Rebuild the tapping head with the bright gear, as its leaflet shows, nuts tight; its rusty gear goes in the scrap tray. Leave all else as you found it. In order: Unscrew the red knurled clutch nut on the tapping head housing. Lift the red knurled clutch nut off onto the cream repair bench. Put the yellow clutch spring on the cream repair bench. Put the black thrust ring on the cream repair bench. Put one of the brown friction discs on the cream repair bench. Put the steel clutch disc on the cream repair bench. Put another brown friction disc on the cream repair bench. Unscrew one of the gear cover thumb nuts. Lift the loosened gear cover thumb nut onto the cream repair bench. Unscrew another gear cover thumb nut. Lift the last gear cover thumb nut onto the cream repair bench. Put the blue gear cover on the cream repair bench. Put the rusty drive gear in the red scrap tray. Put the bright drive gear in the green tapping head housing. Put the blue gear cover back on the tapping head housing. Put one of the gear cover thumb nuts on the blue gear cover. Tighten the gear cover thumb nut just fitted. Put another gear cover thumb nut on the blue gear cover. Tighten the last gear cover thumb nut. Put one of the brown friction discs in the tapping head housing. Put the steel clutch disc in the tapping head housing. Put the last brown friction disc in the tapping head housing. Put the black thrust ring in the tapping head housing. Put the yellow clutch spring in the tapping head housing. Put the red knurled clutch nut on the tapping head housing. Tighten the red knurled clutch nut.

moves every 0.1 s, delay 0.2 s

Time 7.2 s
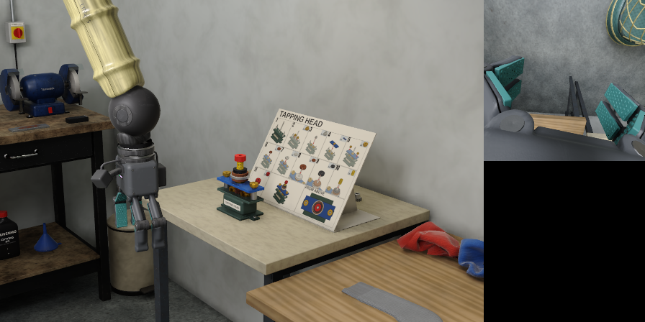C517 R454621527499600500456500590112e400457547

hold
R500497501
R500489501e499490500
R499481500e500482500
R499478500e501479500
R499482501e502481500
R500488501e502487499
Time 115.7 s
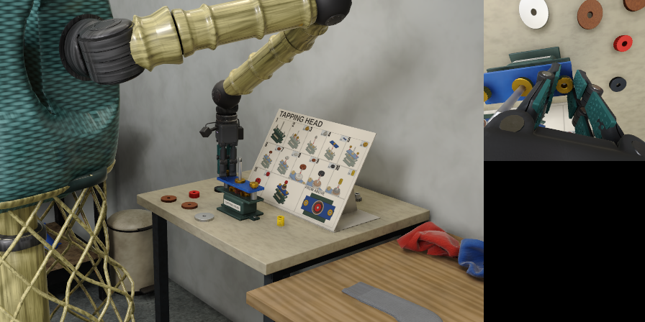C517 R488651733500600500478500597022e551522658

R500499501500489500500
R500499501500468500500e498495503
R500499501500454500500
R500499501500449500500e496492506
R500499501500448499500e497493505
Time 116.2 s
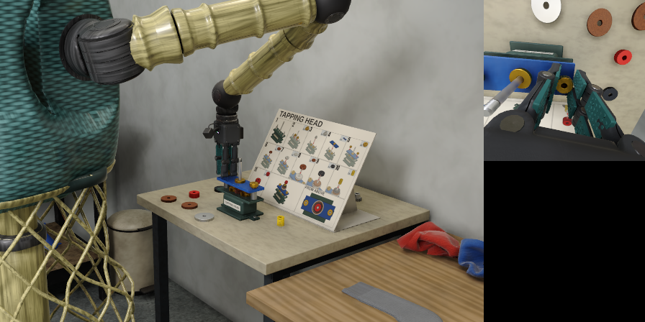C517 R488651733500600500448500586022e550521659

R500499501500449499500
R500499501500449500500e496491505
R500499501500449499500e496493505
R500499501500449499500e496492506
R500499501500449500500e495492507
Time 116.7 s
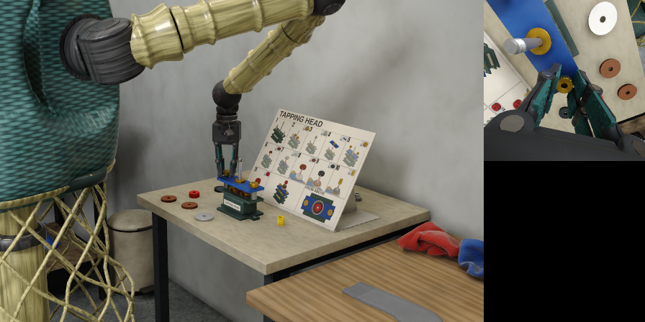C517 R488651733500600500400500506022e548517661

R499499501500449499500e496492506
R499499501500449499500
R499499501500449500500e495492506
R499499501500449500500e497494503
R499499501500449500500
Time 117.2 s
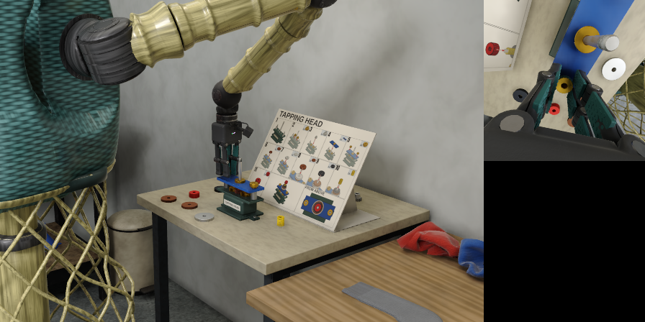C517 R488651733500600500439500421022e546512664

R499499501500449500500e496493505
R499499501500449500500
R499499501500449500500e496494505
R499499501500449500500e497495504
R499499501500449500500e497495504
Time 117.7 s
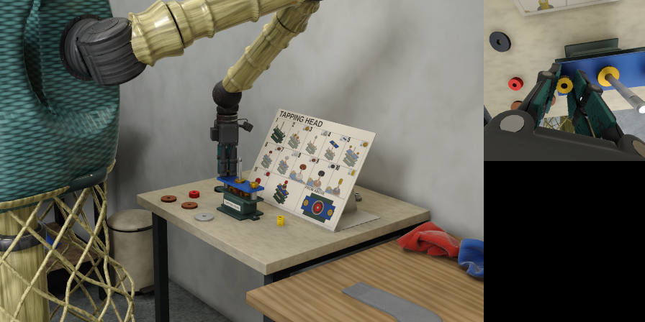C517 R488651733500600500532500405022e544509667

R499499501500449500500e496494504
R499499500500450500500e496495504
R499499500500450499500e496495504
R499499500500449500500
R499499500500449500500e496495505
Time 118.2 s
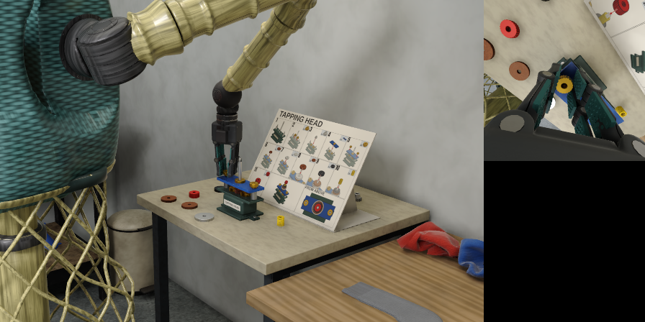C517 R488651733499600500596501473022e542506669

R499499500500449499500e497496504
R500499500500461500500
R500499500500482500500
hold
hold
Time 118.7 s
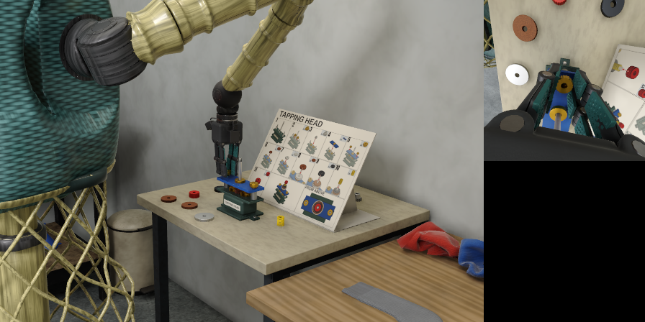C517 R488651733499600500585501553022e540503671

R500499500500500499512
hold
R500499501500500500500
hold
R500500500500504500500
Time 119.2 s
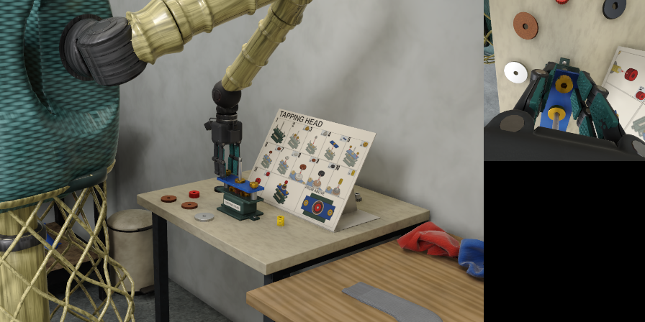C517 R488651733500600500584500554034e540503672

R499500500500522500500e502503498
R499500500500540500500e504505496
R500500499500549500500e504505496
R500500499500551500500e504505495
R499500500500551500500
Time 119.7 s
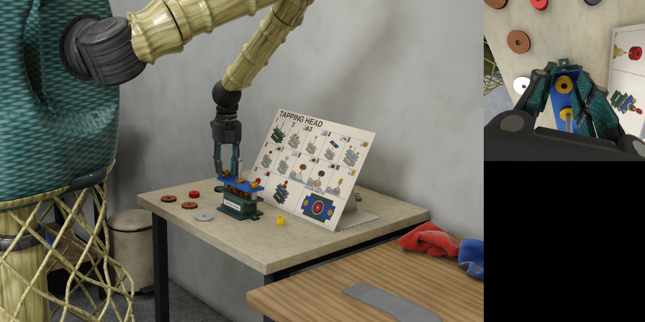C517 R488651733500600500599500515034e541504671

R499500501500550500500e503505497
R499499501500551500500e505506495
R500500500500551500500e504506496
R501500499500551500500e504506495
R500500500500550500500e504506495
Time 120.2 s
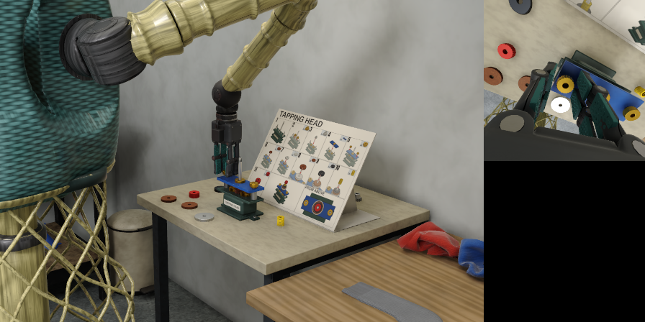C517 R488650733500600500568500426034e543507668

R499500500501550500500e503506496
R499500500500551499500e503506497
R500500500500551500500
R500500500500551500500e504507495
R500500500500551500500
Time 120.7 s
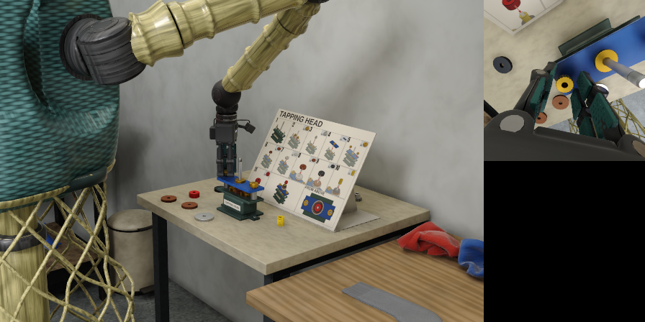C517 R488651733500600500478500403034e545510666

R499500500500551500500e504508495
R499500500500550500500
R499500500500550500500e504508495
R500499501500551500500e504509495
R500500500500551500500e504508495
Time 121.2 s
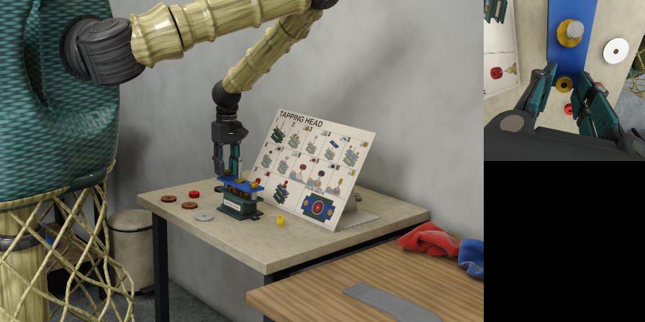C517 R488651733500600500407500463034e546513664

R500500500501550500500e503508495
R499500500501551500500e503509495
R499500500500551500500e503509496
R500500500500550500500e504509494
R500500500500550500500
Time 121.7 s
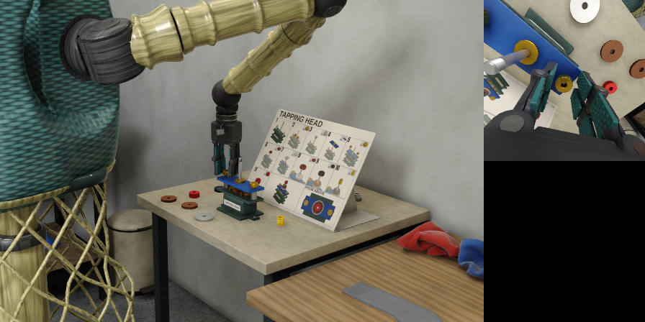C517 R488651733500600500418500557034e549518661

R500500500500547500500e503507496
R499500500500529500500
R499500500500510500500
hold
R500499500500500500466
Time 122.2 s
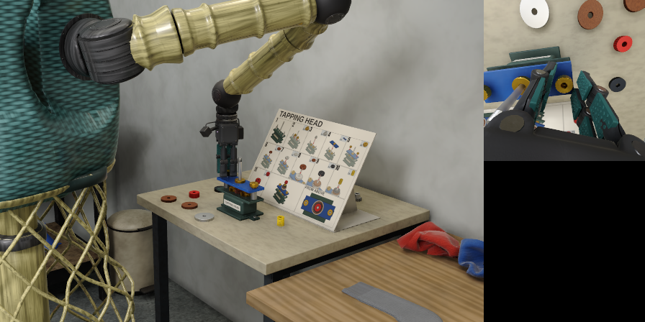C517 R488651733500600500477500597034e550522658

hold
hold
hold
R499500501500496500500
R499500501500478500500e499498502
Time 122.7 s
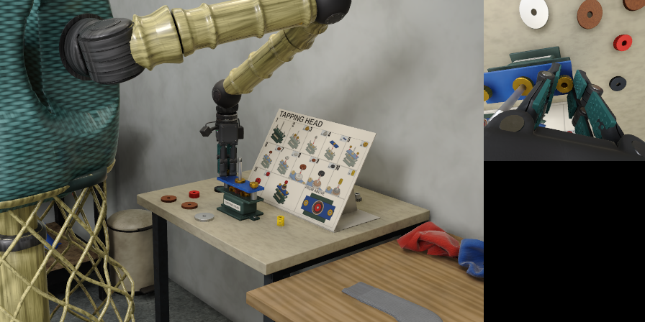C517 R488651733500600500478500598022e550521658

R499500501500459500500
R499500501500451500500e497493505
R499500501500450500500
R500500501500449500500e497493504
R500500501500449500500
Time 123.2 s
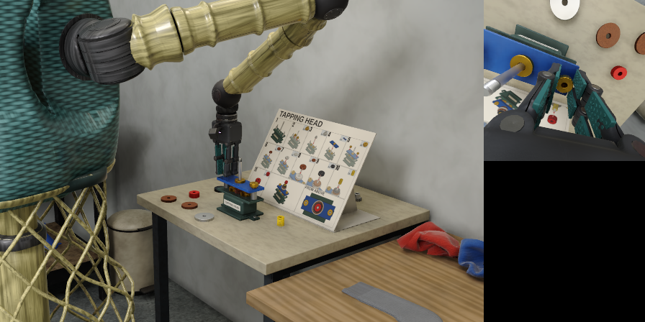C517 R488651733500600500426500567022e549519660

R500500501500449500500e496493505
R499500501500449500500e497494505
R499500501500449500500e497494505
R499500501500449500500
R500500501500450500500e496493505
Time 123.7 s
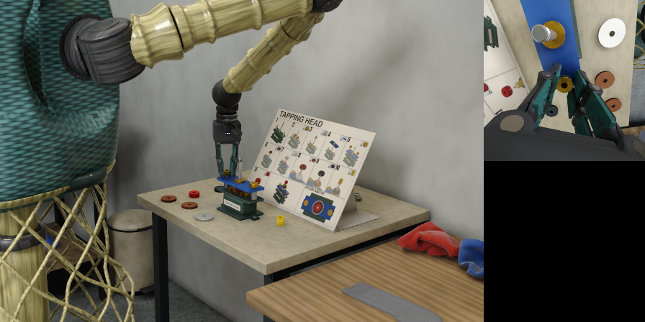C517 R488651733500600500403500476022e547515662

R500500501500449499500e497495504
R500500501500449500500
R500500501500449500500e495493506
R499500501500449499500e496495506
R499500501500450500500
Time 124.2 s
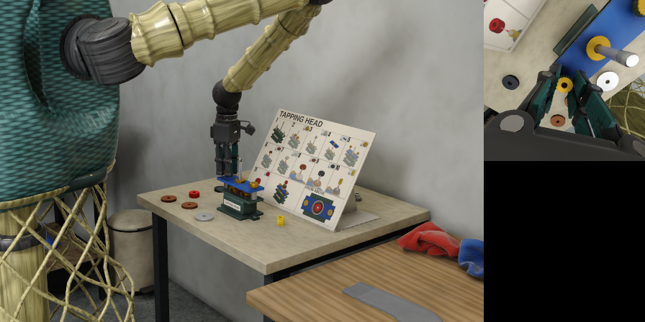C517 R488650733500600500456500410022e545511665

R500500501500449500500e496494505
R500500501500449500500e497496503
R500500501500449500500e497496503
R500500501500449499500
R499499501500449500500e496494505
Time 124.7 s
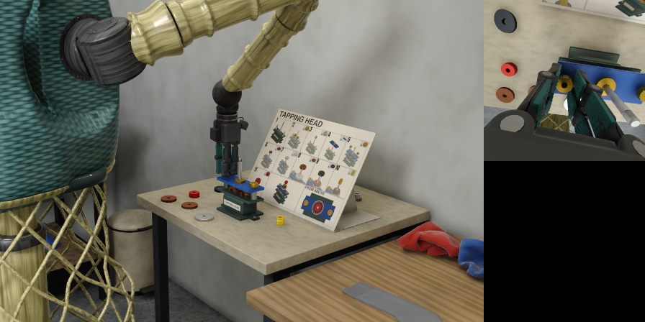C517 R488650733499600500558500418022e543508667

R499499501500449500500e498496502
R500499501500449500500e497496503
R500498501500450500500e497495503
R499498501500450499500e497494503
R499498501500453499500
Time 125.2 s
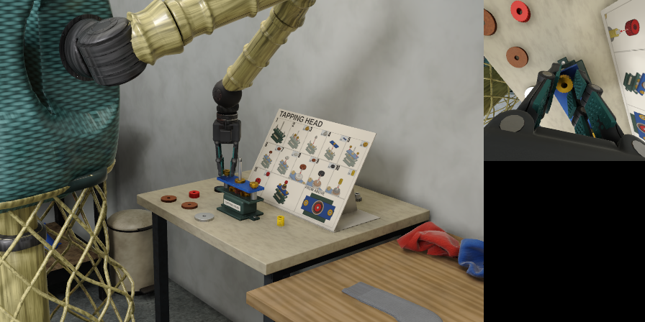C517 R488650733499600500600501502022e541505669

R500499501500471500500
R500499500500490500500
R500499500500498500500
hold
hold
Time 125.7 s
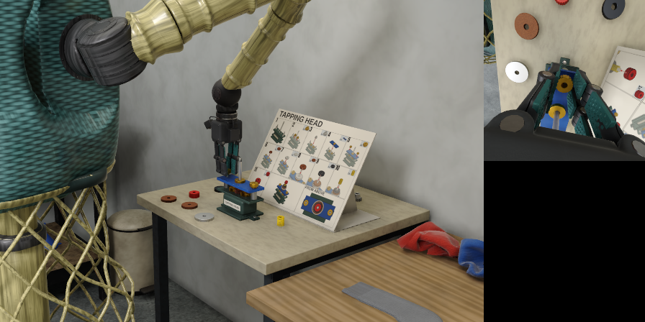C517 R488650733500600500584500554022e540502671

R499493501500511500500e502499494
R498486504500523500500e501495493
R492486515500534500500e495494507
R485492527500541500500e490497522
R482506534500544500500e487507535
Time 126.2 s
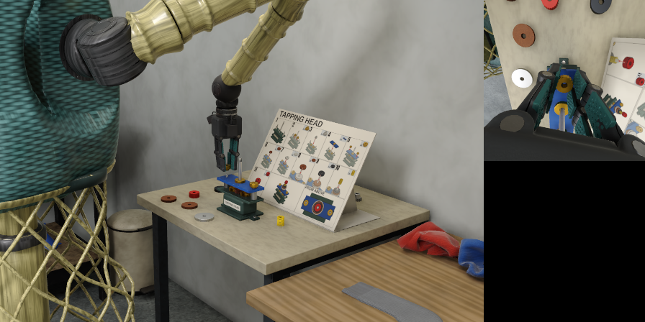C517 R488646734500600500595500533022e540501669

R483520533500545500500e488517539
R489533522501544500500e491526535
R495542510501543500500e496530527
R498545503501537500500e499533521
R499545501501528500500e500534517
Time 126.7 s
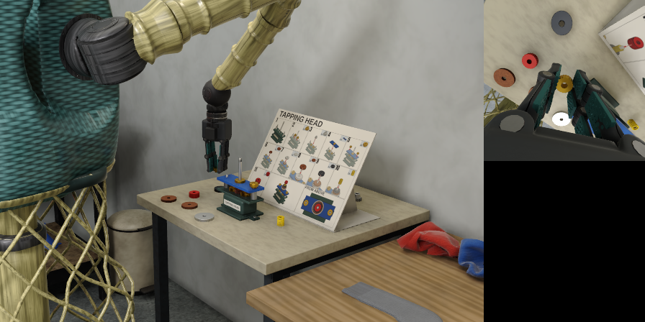C517 R480653749500600499591500459022e534507687

R499536500501515500500e500528512
R500525499e500520508
R500514499500501499500e500512505
R500507500e500507503
R499503500e500502501
